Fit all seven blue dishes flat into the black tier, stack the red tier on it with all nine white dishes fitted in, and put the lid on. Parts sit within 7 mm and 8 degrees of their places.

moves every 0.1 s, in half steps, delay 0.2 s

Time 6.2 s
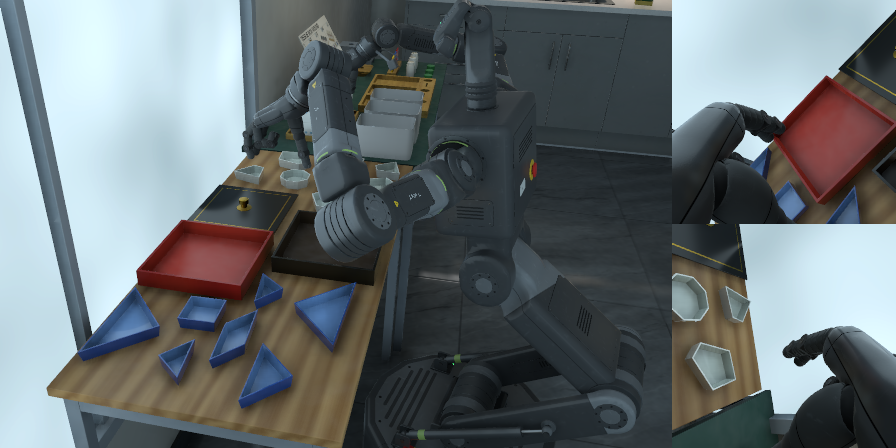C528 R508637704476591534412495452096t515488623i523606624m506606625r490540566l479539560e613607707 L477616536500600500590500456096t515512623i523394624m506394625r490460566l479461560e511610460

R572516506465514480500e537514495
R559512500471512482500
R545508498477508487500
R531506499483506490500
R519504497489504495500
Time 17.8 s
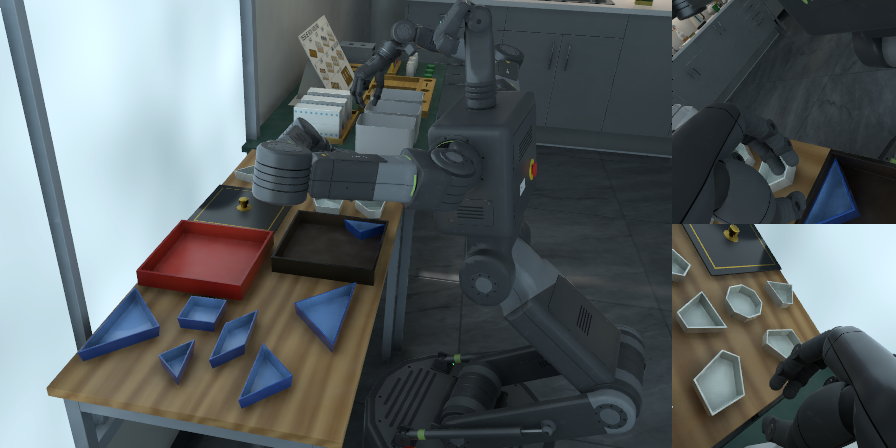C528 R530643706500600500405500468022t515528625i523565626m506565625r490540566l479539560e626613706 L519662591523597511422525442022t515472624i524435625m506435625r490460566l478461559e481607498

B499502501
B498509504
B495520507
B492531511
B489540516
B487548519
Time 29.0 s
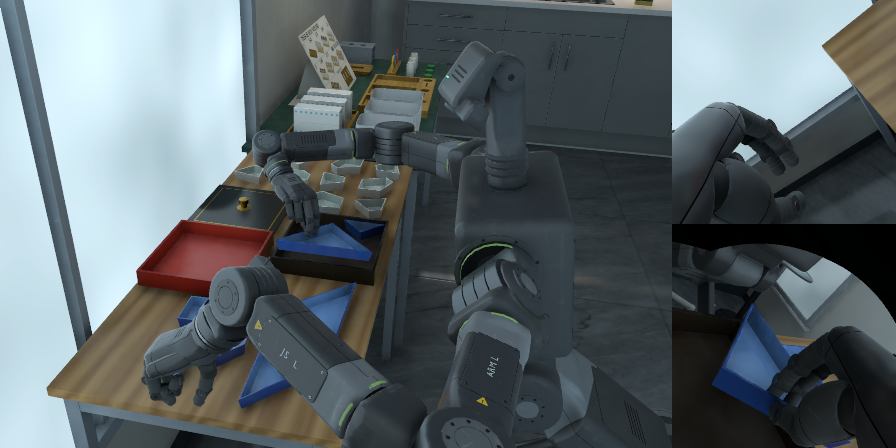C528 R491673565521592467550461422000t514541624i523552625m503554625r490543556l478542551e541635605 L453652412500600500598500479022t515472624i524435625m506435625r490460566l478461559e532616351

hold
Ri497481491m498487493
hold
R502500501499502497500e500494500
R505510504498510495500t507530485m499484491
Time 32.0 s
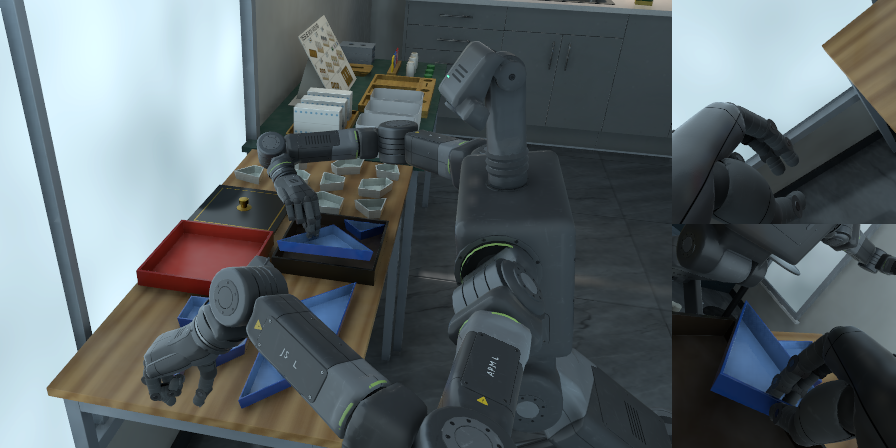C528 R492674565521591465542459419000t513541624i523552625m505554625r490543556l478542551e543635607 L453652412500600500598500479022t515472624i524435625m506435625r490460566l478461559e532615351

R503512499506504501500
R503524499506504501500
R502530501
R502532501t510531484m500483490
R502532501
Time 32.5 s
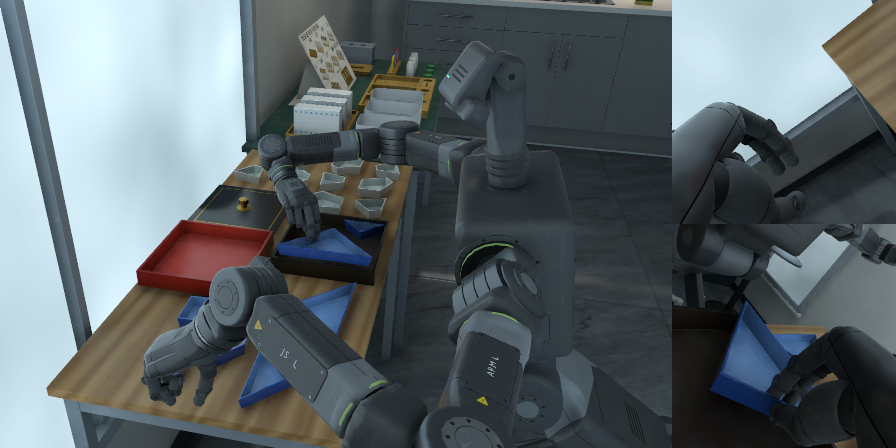C528 R492677565521593468541462417000t513541624i523552625m505554625r490543556l478542551e544635607 L453652412500600500598500479022t515472624i524435625m506435625r490460566l478461559e532615351

R503526499
R503520499m498485491
R503514499
R502510501t509531484i495480489m497486492
hold
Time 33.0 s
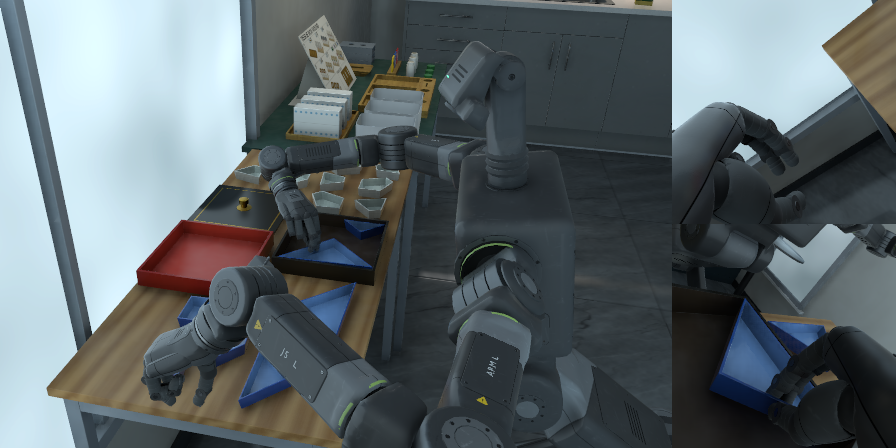C528 R492684565521593468540462417000t514541624i523552625m509554625r490543556l478542551e544638606 L453652412500600500598500479022t515472624i524435625m506435625r490460566l478461559e532615351

hold
hold
R502484501
R502468501e500482504
R502456501
R503456499
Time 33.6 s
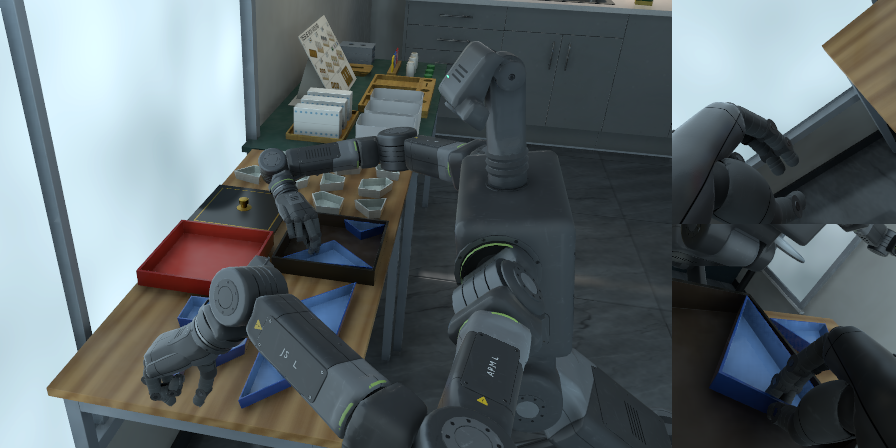C528 R492685565521593468540462417000t515541624i524551625m509554625r490543556l478542551e543639606 L453652412500600500598500479022t515472624i524435625m506435625r490460566l478461559e532615351

R501456498t510531484
R500460500
R502472501
R502486501
hold
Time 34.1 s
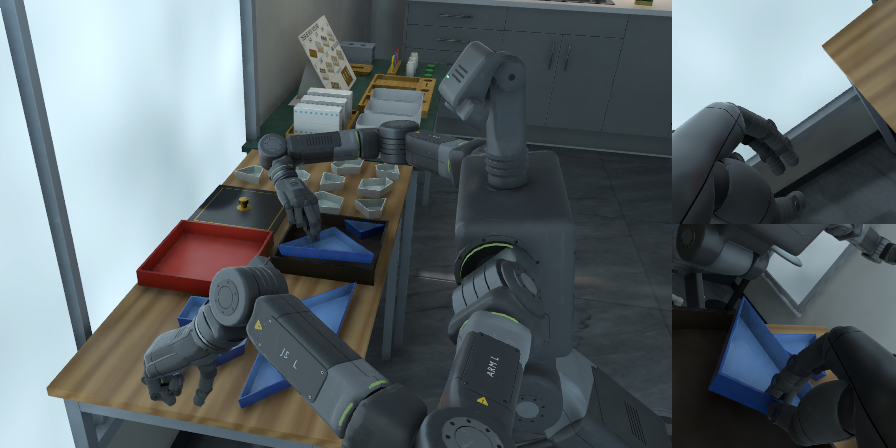C528 R492675565520593468541463417000t515541624i524551625m509554625r490543556l478542551e544635607 L453652412500600500598500479022t515472624i524435625m506435625r490460566l478461559e532616351

hold
Ri495481490m496485491
R503502499501502503500
R500508500500506504500
R500518500500506504500t512531484m500483490
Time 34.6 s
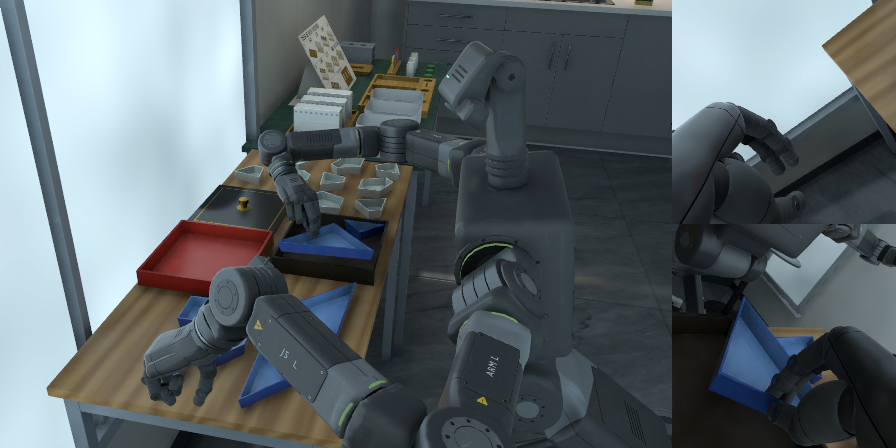C528 R492674565520593468540462417000t515541624i524552625m508554625r490543556l478542551e544634607 L453652412500600500598500479022t515472624i524435625m506435625r490460566l478461559e532616351

R500528500
R501534498
R502534501t510531484m497485491
R502530501
R502524501501500503500t508532483m496487492
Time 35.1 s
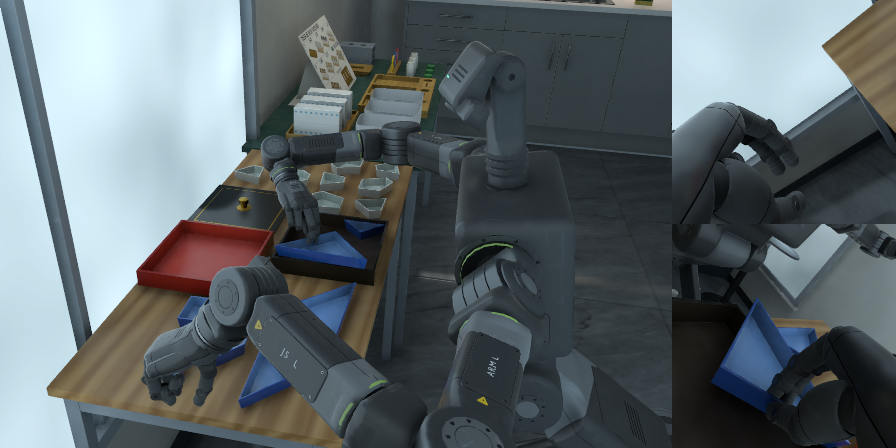C528 R492679565517593468539464415000t516541624i523552625m508553625r490543556l478542551e545636607 L453652412500600500598500479022t515472624i524435625m506435625r490460566l478461559e532615351

R503518499e498500499
R503512499
R502506501
hold
Ri496482491
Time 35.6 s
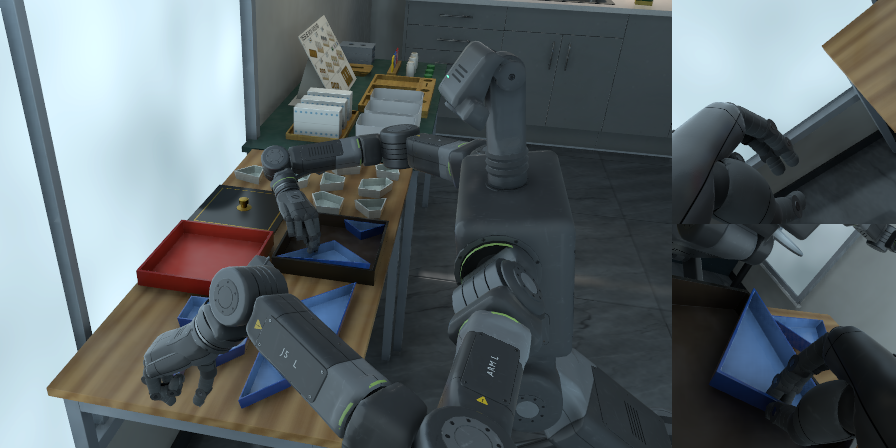C528 R492685565517593468540464415000t516541624i523552625m509553625r490543556l478542551e545638607 L453652412500600500598500479022t515472624i524435625m506435625r490460566l478461559e532615351

hold
hold
hold
hold
hold
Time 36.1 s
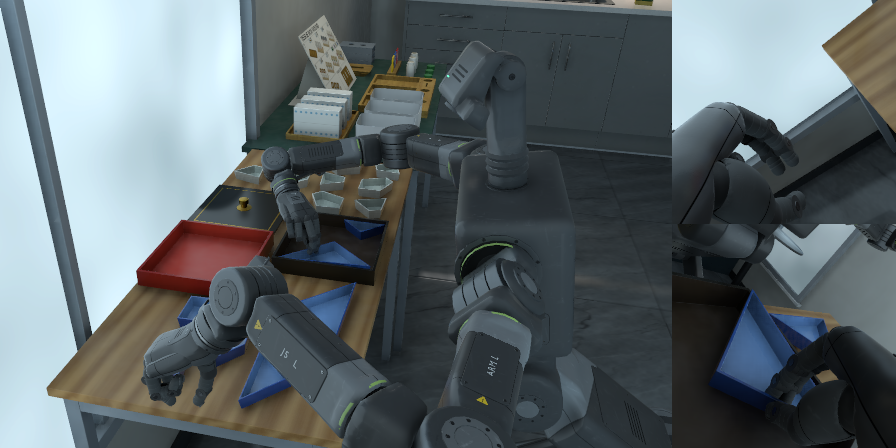C528 R492686565517593468539464415000t517541624i524552625m509553625r490543556l478542551e545638607 L453652412500600500598500479022t515472624i524435625m506435625r490460566l478461559e532615351

R500496500t508531484m496485491
hold
hold
Rm500484490
hold
R503490499
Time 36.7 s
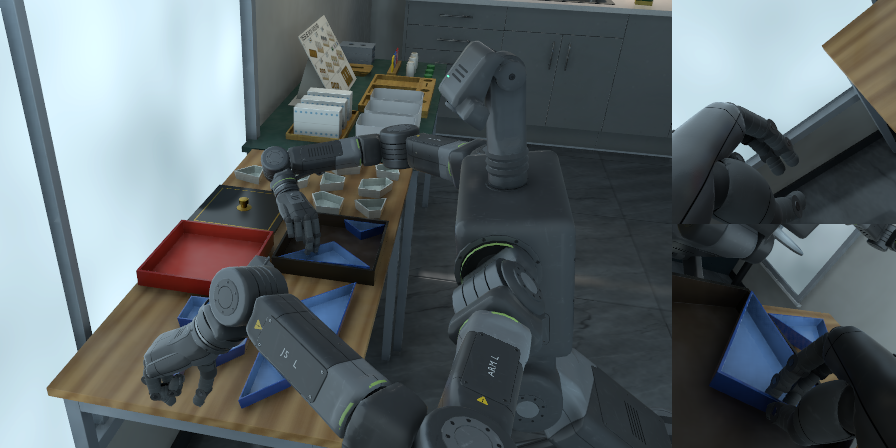C528 R491685565517593468539464415000t516541624i524551625m504554625r490543556l478542551e545638607 L453652412500600500598500479022t515472624i524435625m506435625r490460566l478461559e532615351

R503476499
R503462499
R502456501
R502456501
R502456501t507531484
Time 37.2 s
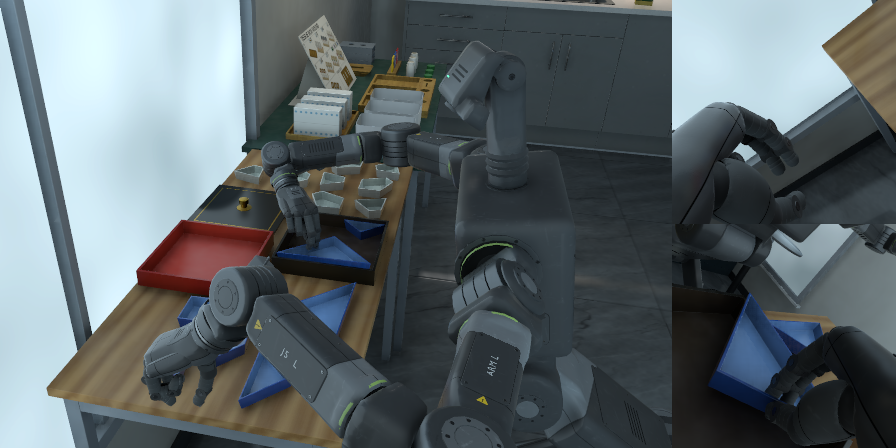C528 R492681565516593469540465415000t517541624i524552625m507554625r490543556l478542551e545637607 L453652412500600500598500479022t515472624i524435625m506435625r490460566l478461559e532615351

R503464499
hold
hold
Rt505531484m498486492
hold
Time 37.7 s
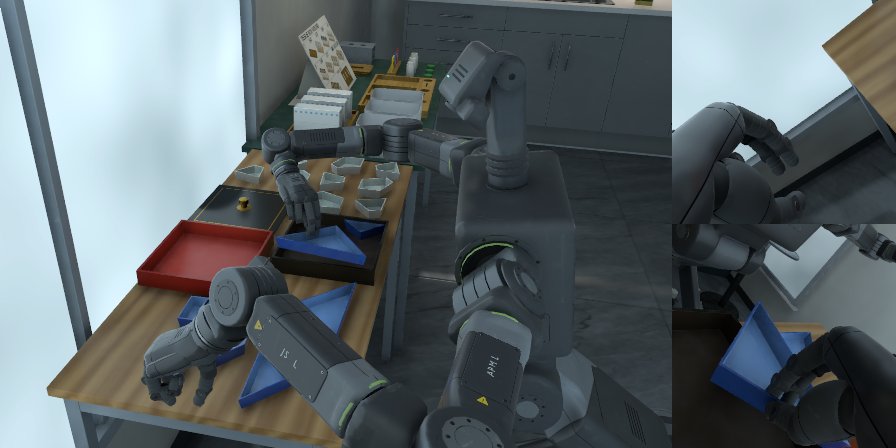C528 R492674565516593469539465415000t517541624i524552625m507553624r490543556l478542551e546634608 L453652412500600500598500479022t515472624i524435625m506435625r490460566l478461559e532615351

hold
R500502500501492498500
R498504499503484499500
R497508497503476499500
R499510497504478502500
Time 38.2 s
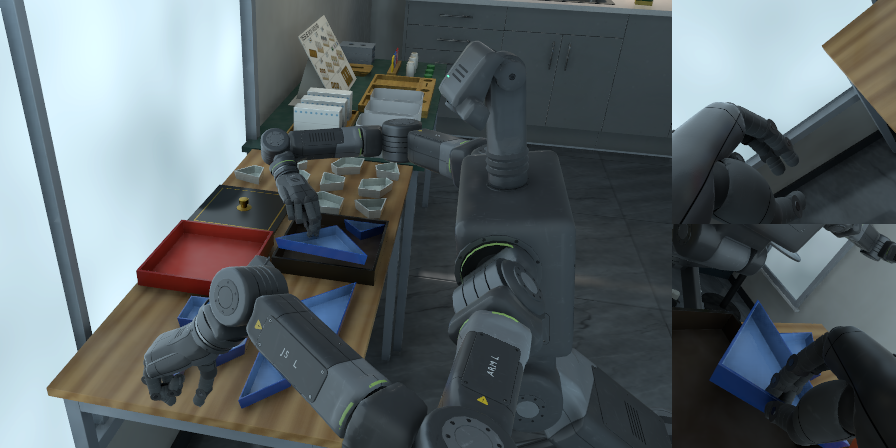C528 R492674565518593469541465416000t518541624i524552625m509553624r490543556l478542551e545634608 L453652412500600500598500479022t515472624i524435625m506435625r490460566l478461559e532615351

R501520498502484501500e479500488
R502528501
R502532501
R503530499
R503526499
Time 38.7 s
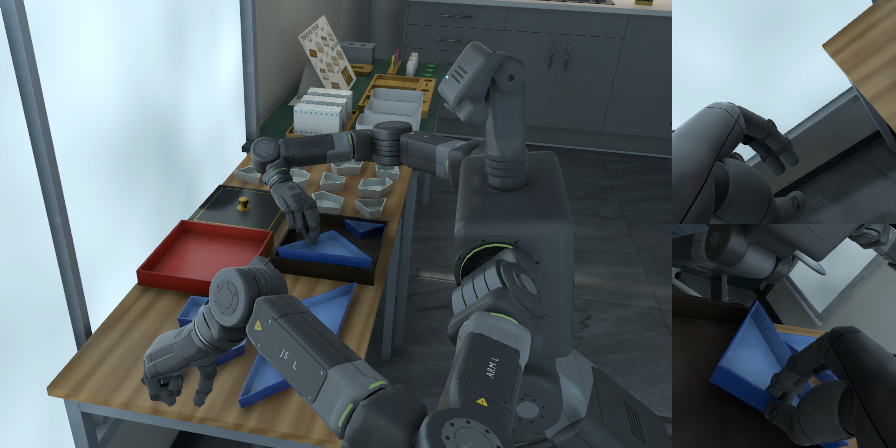C528 R491679565521594473552466422000t518541624i524552625m509553624r490543556l478542551e540635605 L453652412500600500598500479022t515472624i524435625m506435625r490460566l478461559e532616351

R502520501
R502514501
R502510501
hold
hold
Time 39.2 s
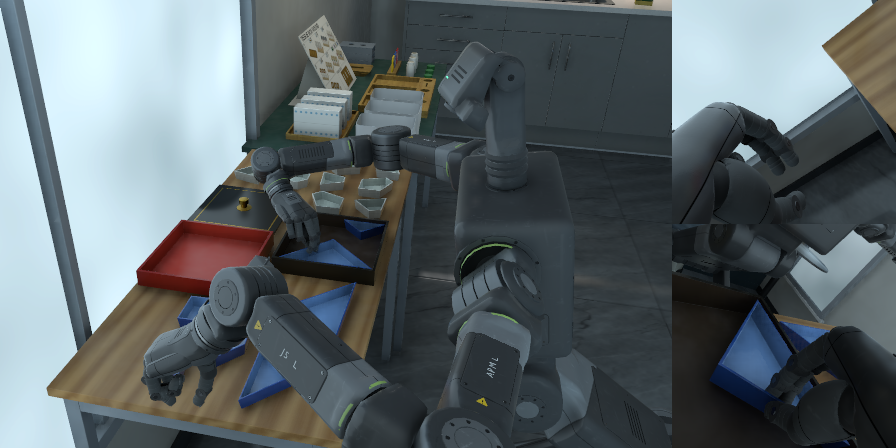C528 R491685565521594473552466421000t518541624i524552625m509553624r490543556l478542551e539638604 L453652412500600500598500479022t515472624i524435625m506435625r490460566l478461559e532616351

Rt504531484
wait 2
Rt502517493i497491496m497493496
Rt501500500i500499500m500499500
R502496501t500499500i500501500m501501500
R502494501t500498500i500501500m501501500
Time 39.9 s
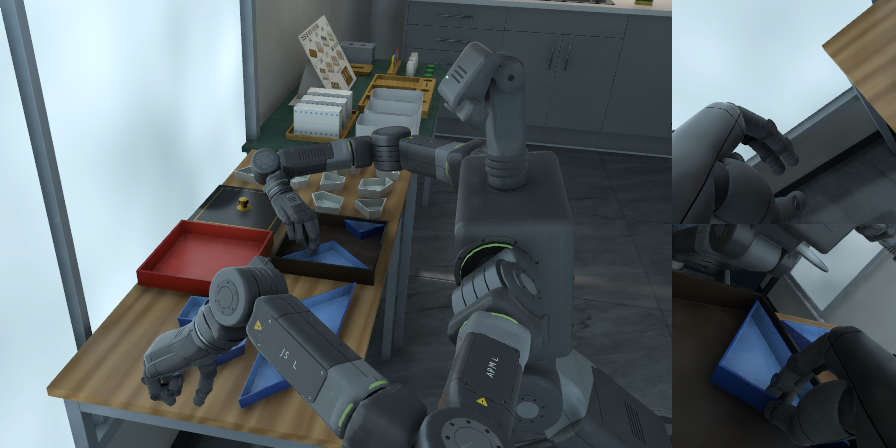C528 R491685565521594473552466421000t517540624i524553626m508553625r490543556l478542551e539638604 L453652412500600500598500479022t515472624i524435625m506435625r490460566l478461559e532616351

Ri500502499m500502499
R502490501t500498499i500502499m500503499
R503474499t499492500i500509500m500509500r500499504l500498502
R501456498502502501500t498490500i500510500m499510501l500499503
R500446489502508501500t498493500i499508500r500498507l501498505
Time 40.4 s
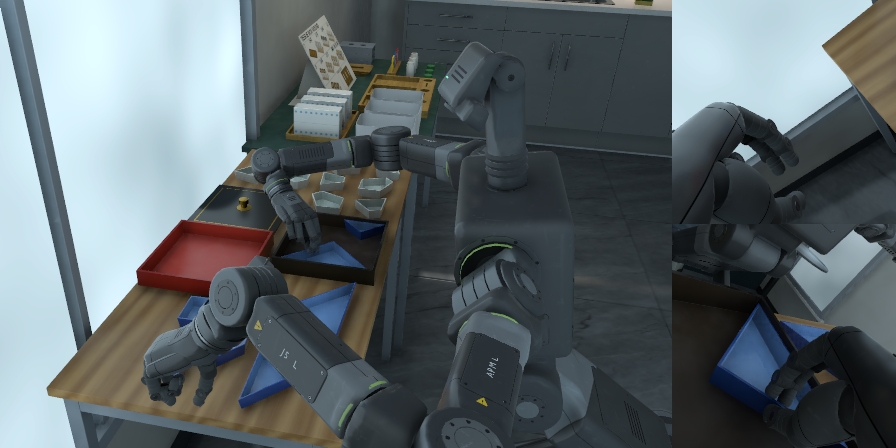C528 R491685565521594473552466422003t518537624i524555625m509556624r490543556l478542551e539638604 L453652412500600500598500479022t515472624i524435625m506435625r490460566l478461559e532616351

R496446474504518502500m498503500l500499503
R492460446505536504500m498501500r500500503e527480519
R488474420508552506500r500500502l500500502e536482523
R485486406511564505500r500500502e539486524
R484488399514568504500e533488519
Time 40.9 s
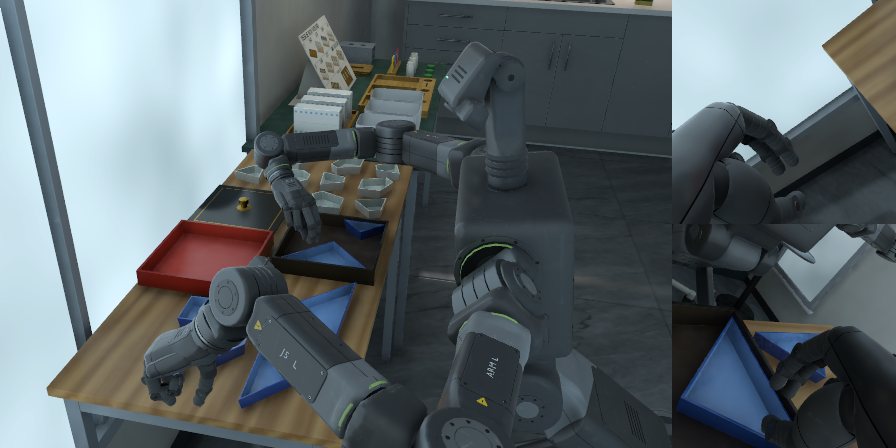C528 R490674560517595473543469415022t516528624i524566625m507565625r490541563l478540556e542634606 L453652412500600500598500479022t515472624i524435625m506435625r490460566l478461559e532616351

R482490398512568503500r500500502l500500502e522486514
R481492397512568503500 Le501496503
R481496397513568501500
R482496400513568501500l501499501
R483498402511564500500
